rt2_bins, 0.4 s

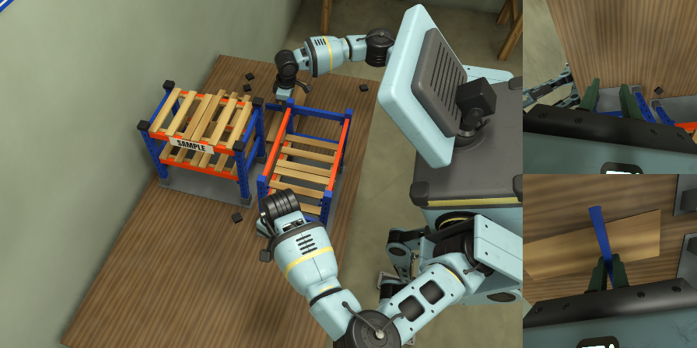R 630 -316 92, 1 0 -100, -3 100 0, 11. L 476 301 233, 0 1 -100, 94 -35 0, 35. Base. Camera 353 724 1198, 20 -54 -82, -95 -30 -4

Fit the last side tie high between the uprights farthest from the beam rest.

0 123 128 176 128 128 128 255 128 128 128 128 128 128 175 128 128 128
